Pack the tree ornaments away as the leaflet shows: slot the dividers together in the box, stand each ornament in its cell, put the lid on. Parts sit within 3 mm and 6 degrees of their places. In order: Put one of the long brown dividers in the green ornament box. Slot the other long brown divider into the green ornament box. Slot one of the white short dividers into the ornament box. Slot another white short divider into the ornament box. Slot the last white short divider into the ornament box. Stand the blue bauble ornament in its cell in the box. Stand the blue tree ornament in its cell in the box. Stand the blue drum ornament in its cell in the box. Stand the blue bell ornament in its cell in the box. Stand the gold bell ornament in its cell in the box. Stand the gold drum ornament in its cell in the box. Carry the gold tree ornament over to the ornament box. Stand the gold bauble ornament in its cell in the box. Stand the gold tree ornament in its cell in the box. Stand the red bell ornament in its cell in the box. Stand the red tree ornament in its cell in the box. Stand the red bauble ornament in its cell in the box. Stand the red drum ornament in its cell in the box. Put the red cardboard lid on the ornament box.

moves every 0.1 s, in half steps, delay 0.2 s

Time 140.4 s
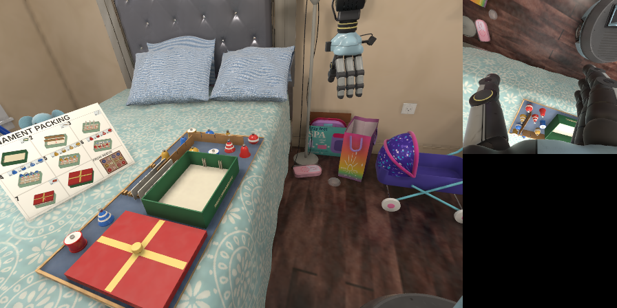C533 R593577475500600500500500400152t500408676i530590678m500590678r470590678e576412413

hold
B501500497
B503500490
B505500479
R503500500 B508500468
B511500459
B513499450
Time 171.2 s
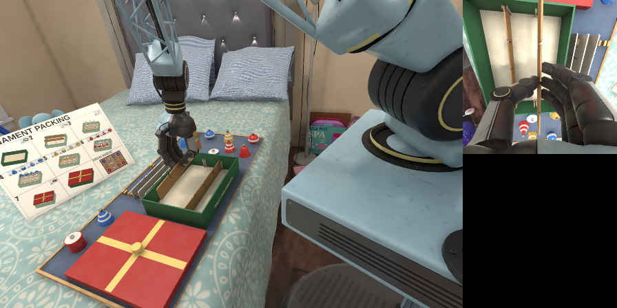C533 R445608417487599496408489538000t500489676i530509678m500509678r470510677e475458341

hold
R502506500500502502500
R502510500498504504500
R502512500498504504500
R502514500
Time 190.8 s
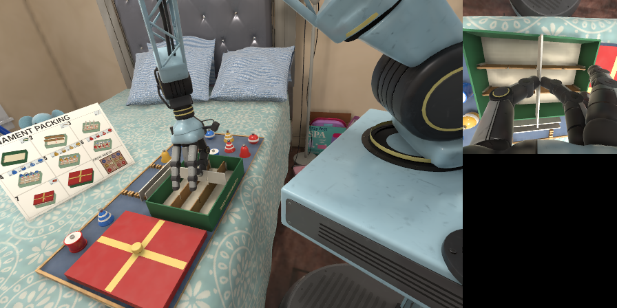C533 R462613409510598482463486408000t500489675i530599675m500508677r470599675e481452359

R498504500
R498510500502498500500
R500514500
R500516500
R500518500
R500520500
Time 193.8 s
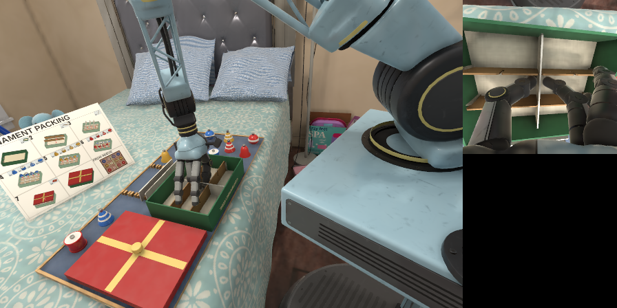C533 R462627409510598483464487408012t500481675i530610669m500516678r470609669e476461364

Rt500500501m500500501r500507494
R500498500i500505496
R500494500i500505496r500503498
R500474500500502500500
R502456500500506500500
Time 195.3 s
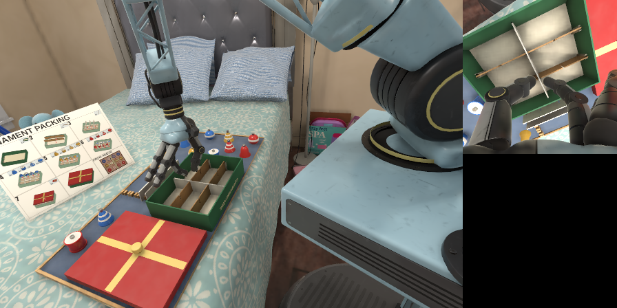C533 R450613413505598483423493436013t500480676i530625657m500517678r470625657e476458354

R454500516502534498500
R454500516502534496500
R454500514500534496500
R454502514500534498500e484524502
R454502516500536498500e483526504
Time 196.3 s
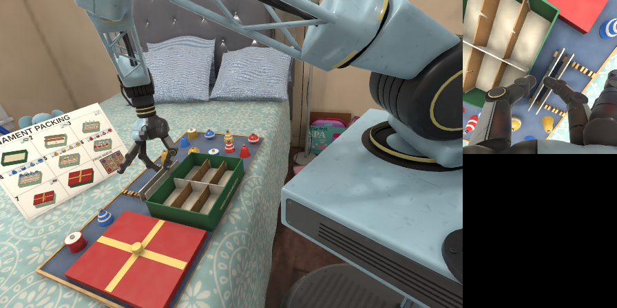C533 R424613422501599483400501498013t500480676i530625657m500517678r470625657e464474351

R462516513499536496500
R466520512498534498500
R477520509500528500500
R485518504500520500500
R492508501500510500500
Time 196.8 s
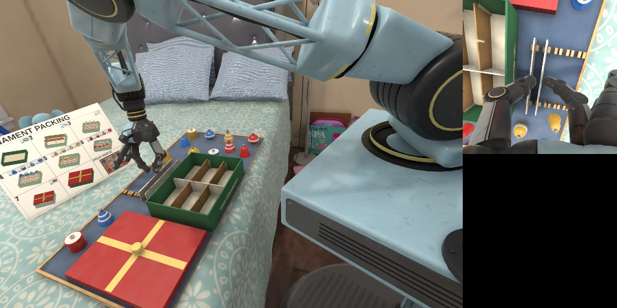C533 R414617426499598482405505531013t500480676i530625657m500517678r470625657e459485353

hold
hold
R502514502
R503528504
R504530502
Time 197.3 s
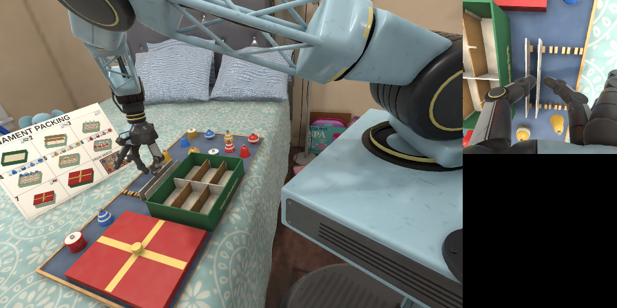C533 R412619426498598482407505537013t500480676i530625657m500517678r470625657e458488353

R500524500498500502500
R498520502
R496518503
hold
hold
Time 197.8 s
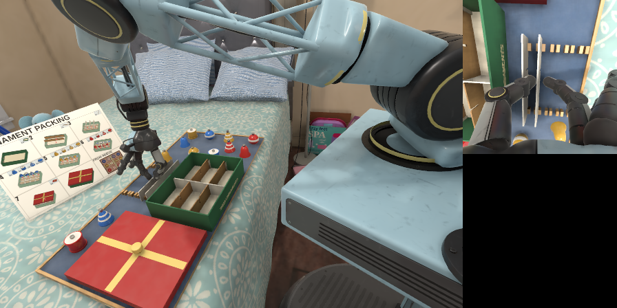C533 R412627427498598481407505537013t500480676i530625657m500517678r470625657e457492355

hold
hold
hold
hold
hold
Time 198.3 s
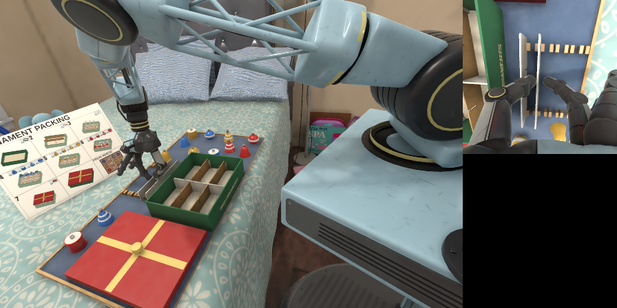C533 R412627427498598481407505537013t500480676i530625657m500517678r470625657e456493356

Rt500503500m500497500
Rt500506500m500494500
hold
Rt500506500m500494500
R500498500t500506500m500494500
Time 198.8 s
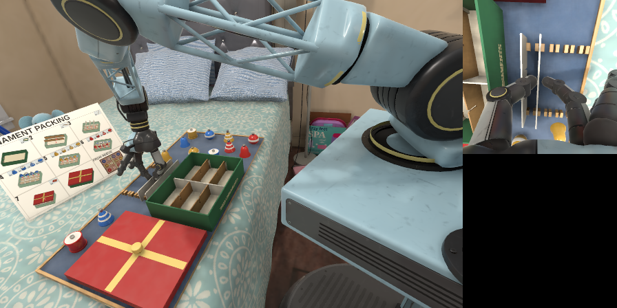C533 R412627427498598481407505537006t500484676i530625657m500513679r470625657e456493356

R500484502t500503499m500496499
R500468502t500509495i500496503m500487493r500497502
R500444500t500516491i500493506m500476486r500493506
R500426498500498500500t500519490i500493506m500472483r500493506
R498424500502488500500i500492506r500492506
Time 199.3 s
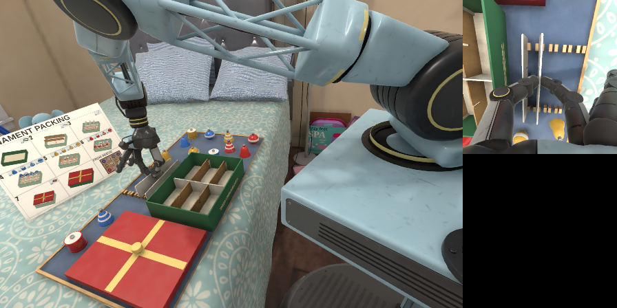C533 R412622427498598482407505537000t500488676i530622659m500509678r470623659e457491355

R502438500502478500500t500518491i500492506m500472484r500492506e519460494
R512458498502470502500i500492506r500492506
R524474501502466502500i500492505r500492505
R538488499502464502500i500492505r500492505
R548496500500464502500i500493504r500493504
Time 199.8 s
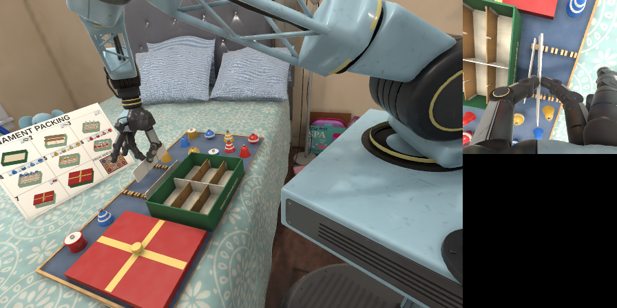C533 R414606427499599483402503519000t500488675i530611668m500508677r470611668e462479352

R552500500500464502500i500493504r500493504
R550500500502464502500
R551502498502464502500i500496502r500495502
R551500498500464504500
R552500500500464504500i500497501r500497501
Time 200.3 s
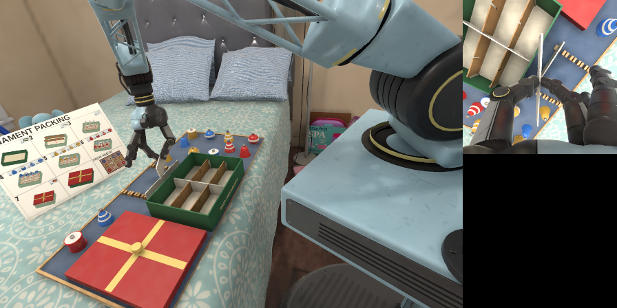C533 R426606427502599484401500485000t500488675i530600674m500508677r470600674e466472353

R550500500500466502500r500496501
R551502498500466502500i500497501
R550502500500464502500e524468515
R550500500500464504500e526468517
R550500500500464504500e524472515
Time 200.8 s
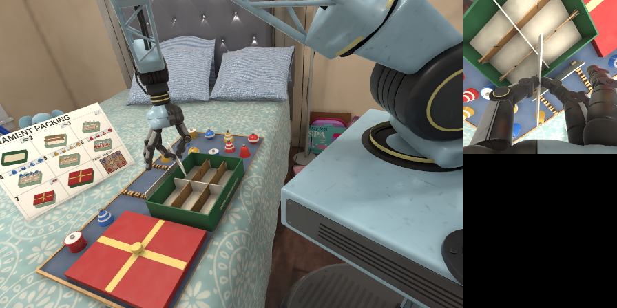C533 R441606426504599485412496453000t500488675i530596676m500508677r470594676e472464355

R550502500500464502500
R550500500500464502500
R551500498498466504500
R550500500498466504500
R550502500498464502500
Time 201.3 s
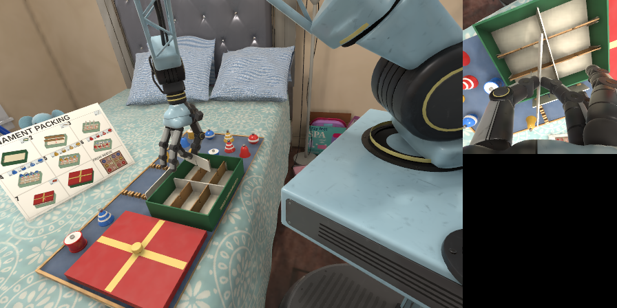C533 R454607426505599486433493426000t500488675i530595676m500508677r470594676e478456360

R549502498498466502500
R542500499498472502500
R530500502498478502500
R516500500500488500500
hold
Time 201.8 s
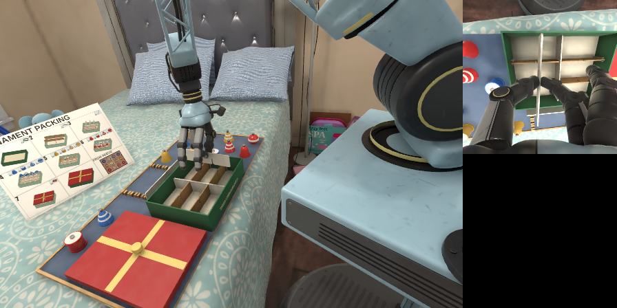C533 R467607426507599486459490409000t500488675i530595676m500508677r470594676e485451365

hold
hold
R502504500502498502500
R502508500501498506500
R502512500501498506500
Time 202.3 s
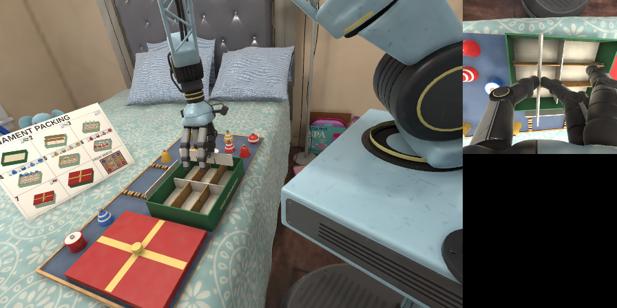C533 R468607426507599487462490408000t500488675i530595676m500508677r470594676e486450365

R502514500
R502510498
R504506499
R504502499500500498500
R502502498499500496500
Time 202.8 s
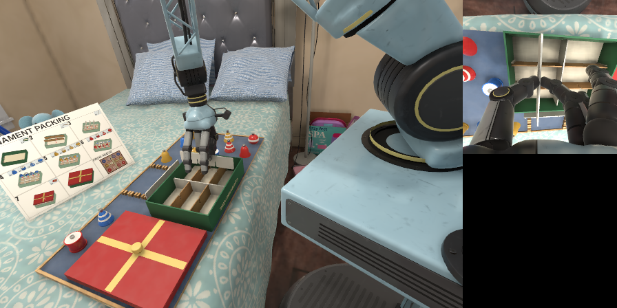C533 R469610426504599487464490407000t500488675i530595676m500508677r470594676e486450368

R498504500497500494500
R496506501497500494500
R496508501499500496500
R496508501
R498508502500500498500
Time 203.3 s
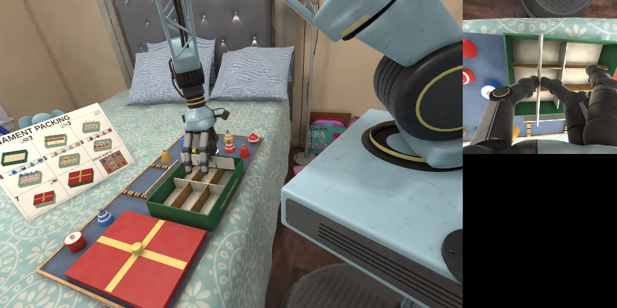C533 R469611426509599486463490408000t500488675i530595676m500508677r470594676e484452367

R500506500
hold
R502500500
hold
hold
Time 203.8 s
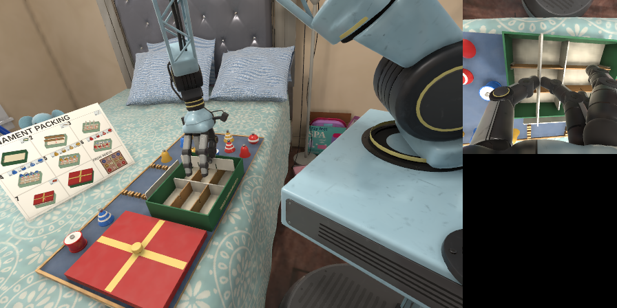C533 R468613426510599486463490408000t500488675i530595676m500508677r470594676e482454367

R500504500500502502500
R500510500500502504500e506498517
R500514500
R500514500
R500518498
R500522500
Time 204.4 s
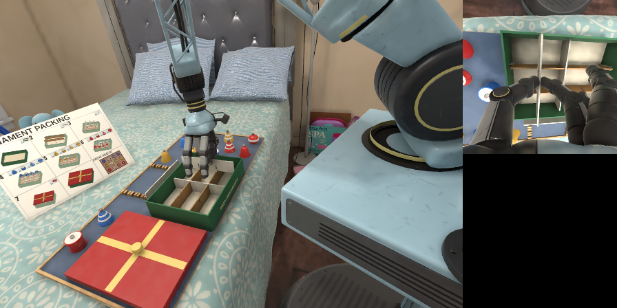C533 R468615426508599485462489408000t500488675i530595676m500508677r470594676e482455369

R502524500
R500526500
R500526500
R500524500
R500520500
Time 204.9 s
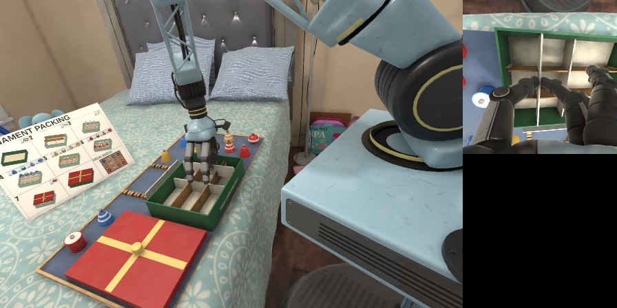C533 R468621426508599485462489408000t500488675i530595676m500508677r470594676e480458372

R500516500
R500512500
R502506500
R502502500
hold
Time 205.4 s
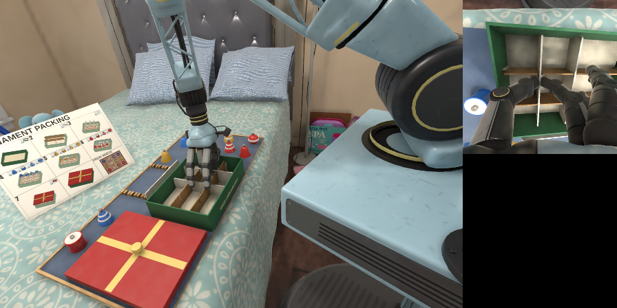C533 R468626426508599485463489408000t500488675i530595676m500508677r470594676e477462374

hold
Rt500509496m500485493
Rt500499500m500499500
Rm500501500
hold
R500500500t500499500
Ri500502499m500501500r500502499
Rt500495500i500505497m500505500r500506498
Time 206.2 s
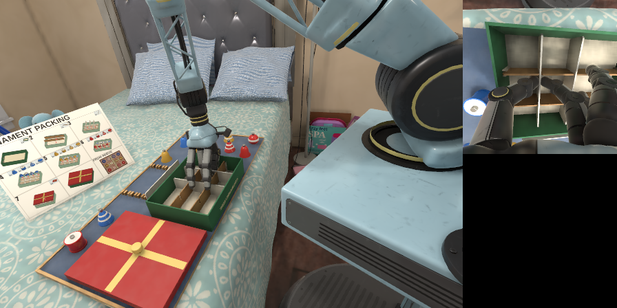C533 R468626426508599486463489408001t500487675i530595676m500510678r470594676e477462374

Rt500493500i500516491m500507500r500517491
Rt500495500i500517490r500520489
Rt500498500i500516490m500503500r500519488
Ri500513491r500513490
Ri500510492r500508493
R500498500i500507494r500505495
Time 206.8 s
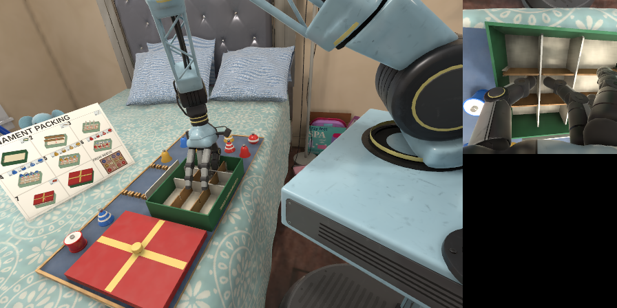C533 R468626426508599486463489408013t500480676i530613666m500517678r470615665e477462374

R500496500
R500484500500502500500
R500464500500504500500r500501499
R500452500502514500500
R498454500504528500500
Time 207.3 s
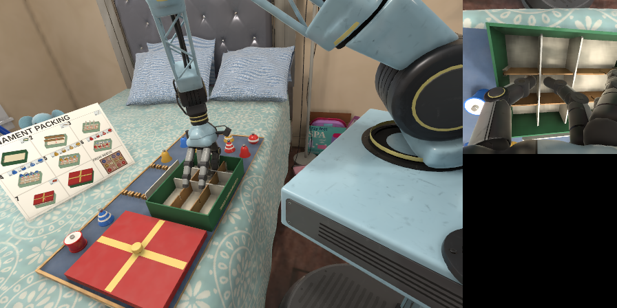C533 R468625426508599485462489408013t500480676i530624657m500517678r470624657e478461373

R490466499504536499500e509480475
R478476499502538498500
R464486498502538498500
R452492498504536499500
R446496497504536497500
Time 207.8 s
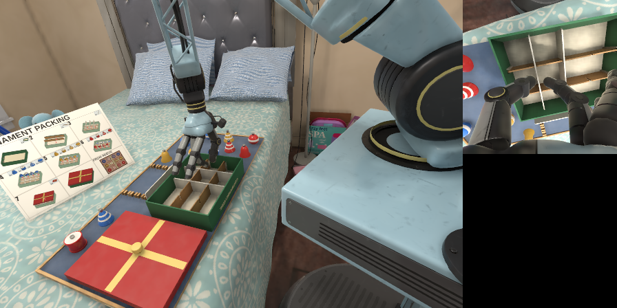C533 R466615426504599487440492421013t500480676i530624657m500517678r470624657e481455367

R448498498504538499500
R450500496502538498500
R450500498502538498500
R450502498504536499500
R450502498504536499500
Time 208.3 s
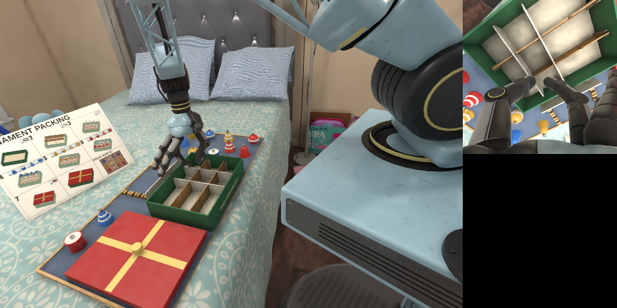C533 R452613425502599489415496447013t500480676i530624657m500517678r470624657e475460358

R450500496502538498500
R450500498502538496500
R448500498502536496500
R448502498502536496500
R450504498502538498500e482530484
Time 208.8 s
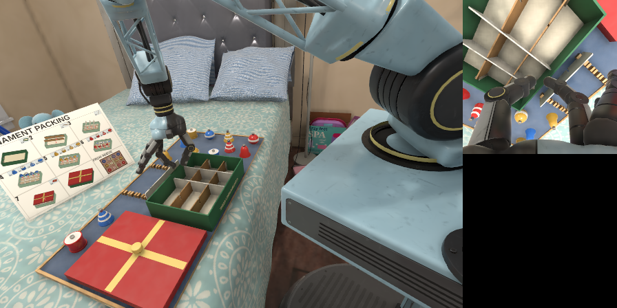C533 R438613424501600491402499480013t500480676i530624657m500517678r470624657e468468350

R452508498502538498500e483530488
R456512497500538496500
R458518497500538496500
R468522498500534498500
R480520501500526498500
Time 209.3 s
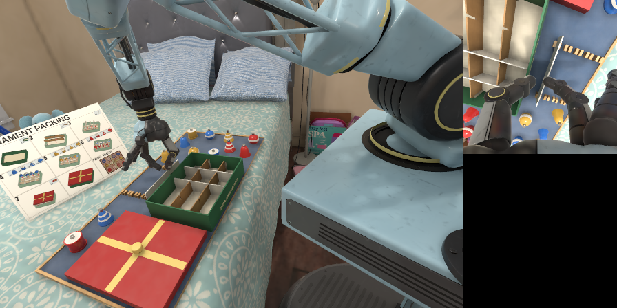C533 R425615424502600492401503516013t500480676i530624657m500517678r470624657e462478345

R488514501500516500500
R494506499500508500500
hold
hold
hold
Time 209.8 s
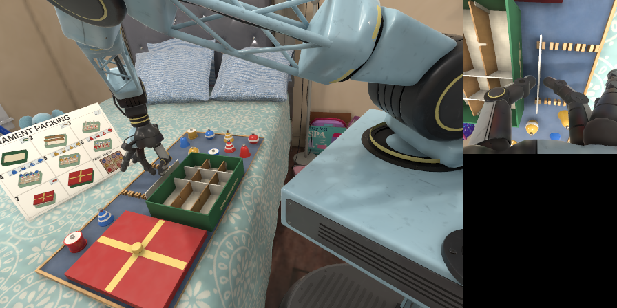C533 R419619423502600491407505537013t500480676i530624657m500517678r470624657e459485344

R500512500
R498526500500498502500
R498530500
R500524500
R502520500
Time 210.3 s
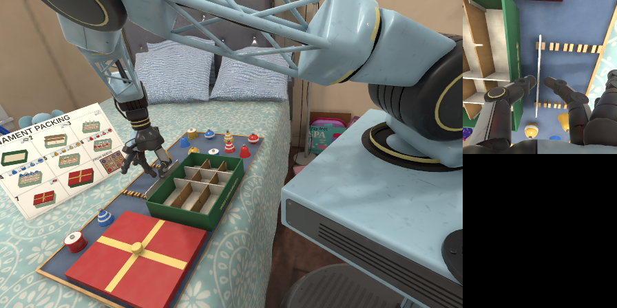C533 R419623423502600491407505536013t500480676i530624657m500517678r470624657e458487344

R502518500
hold
R500502500
hold
hold
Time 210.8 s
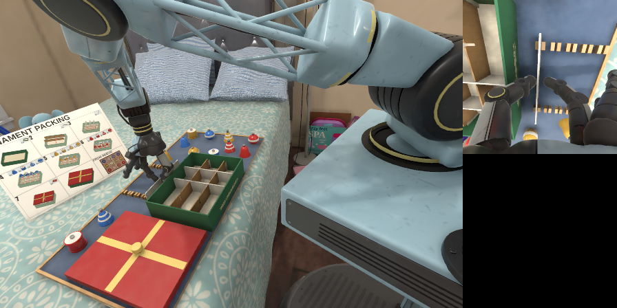C533 R419627423502600491407505536013t500480676i530624657m500517678r470624657e457490345

Rt500503500m500497500
Rt500505500m500495500
hold
Rt500505500m500495500
Rt500505500m500495500
Rt500505500m500495500
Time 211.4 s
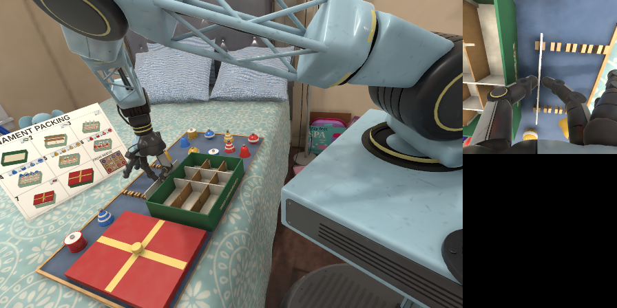C533 R419627423502600491407505536005t500484676i530624657m500513678r470624657e457490345

Rt500501499m500497499
Rt500508496i500496503m500487494r500498502
Rt500515492i500493506m500477487r500496504
Rt500519490i500492506m500473484r500492506
R500490500t500518491i500492506r500492506
R500476500i500492506m500473485r500492506
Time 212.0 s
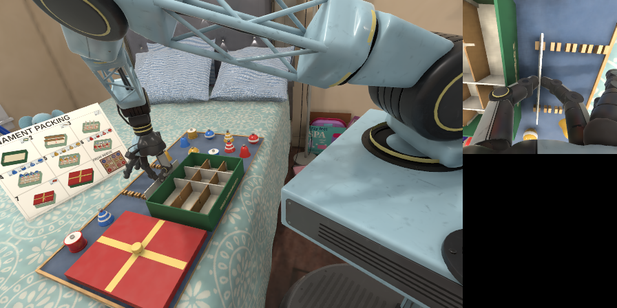C533 R419627423502600491407505536000t500488675i530621660m500508677r470623658e457490345

R500454500i500492505r500492505
R500434500i500492505r500492505
R500426500502494500500i500492505r500492505
R500432500502482500500i500492505r500494504e521454491
R504450499502472500500i500492504r500494504e521458497
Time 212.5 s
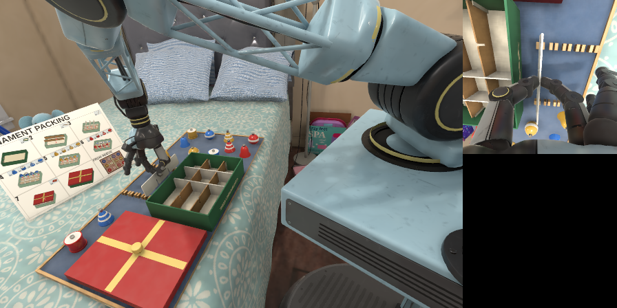C533 R419618423501600492407504536000t500488675i530608669m500508677r470610667e459484343

R509468495502468502500i500491504r500493504
R518482484502464502500r500493504
R527490477502464502500r500493504
R532496472502464502500
R534500470500464502500
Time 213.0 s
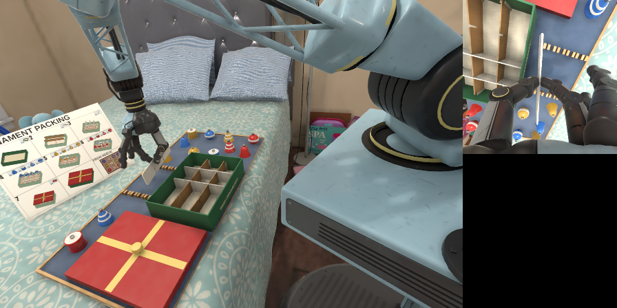C533 R421606422501600494401502512000t500488675i530596675m500508677r470600674e465473341

R534500472500464502500
R533500474501464504500
R534500472501464504500
R534500472500464504500
R534502472500464502500
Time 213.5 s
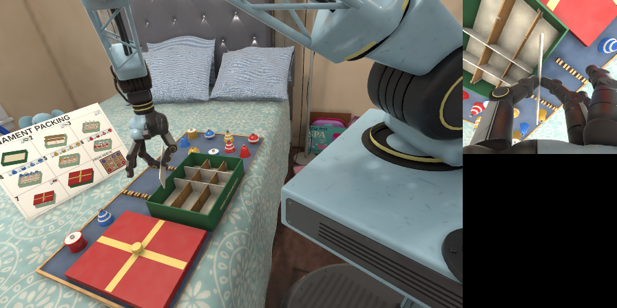C533 R430606414500600495403499477000t500488675i530595676m500508677r470595676e471463338

R533502474500466502500e529466510
R534500472500466504500e531466514
R535500474498464504500e529468512
R534500472498464502500e525470511
R532502472498464502500
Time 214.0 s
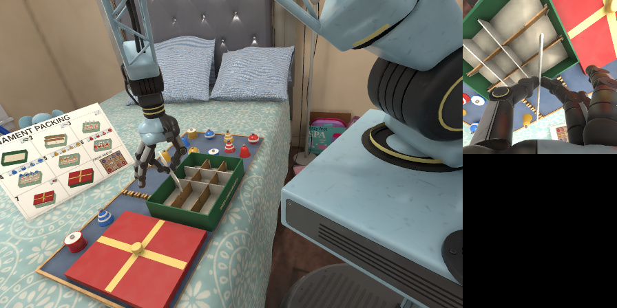C533 R439606407498600495416496446000t500488675i530595676m500508677r470595676e479454340

R533500474498464504500
R536502472498464504500
R534500472498464504500
R533502474498466502500
R529500477498470502500
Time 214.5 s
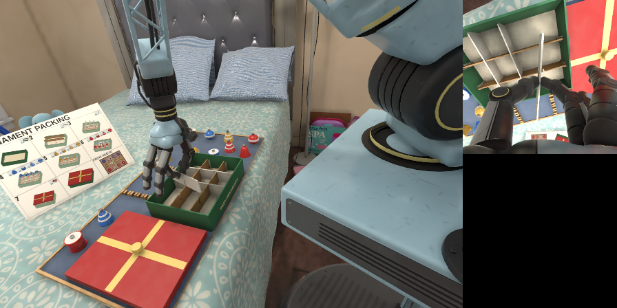C533 R448607399497600492440492421000t500488675i530595676m500508677r470595676e486446344

R525500481498474502500
R514500488498482500500
R507500495
hold
hold
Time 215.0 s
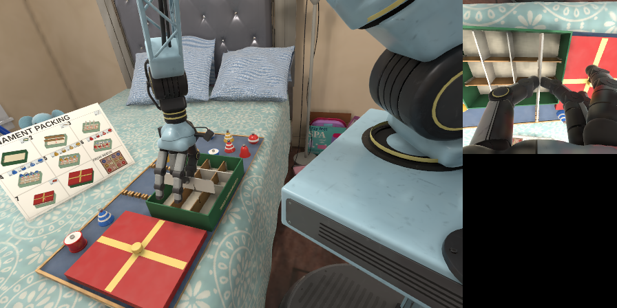C533 R455607393497599490463490408000t500488675i530595676m500508677r470595676e491442347

R502500500
R502504498501500504500
R504508497505498507500
R504510499505498507500
R502512498
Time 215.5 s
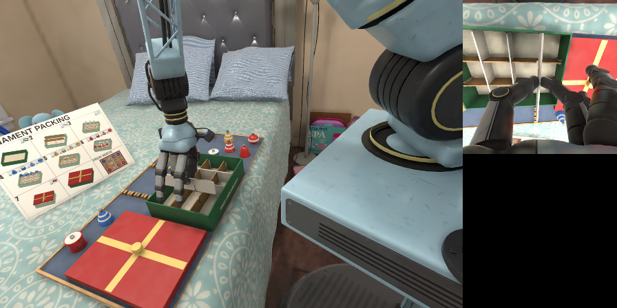C533 R455608393496600491463490407000t500488675i530595676m500508677r470595676e491441347

R502510500
R504506500
R504504499
R502502498498500498500
R500504500499500496500
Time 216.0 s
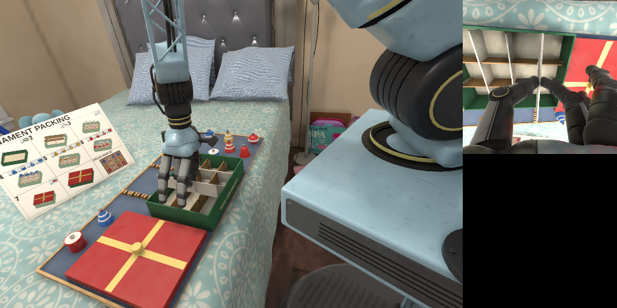C533 R456610392494600493464491407000t500488675i530595676m500508677r470595676e491441349

R498506502499500494500
R498506502497500494500
R496506501
R498506502500500498500
R500508500500500498500
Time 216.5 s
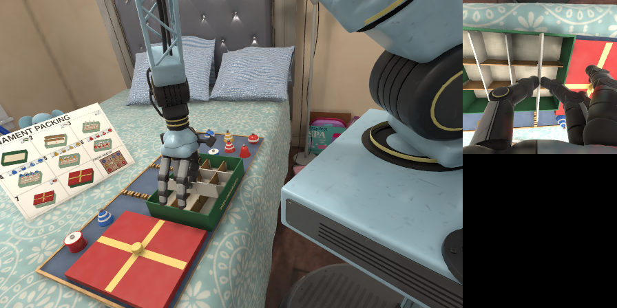C533 R456612392498600491464491407000t500488675i530595676m500508677r470595676e488444348

hold
R500504500
hold
hold
hold
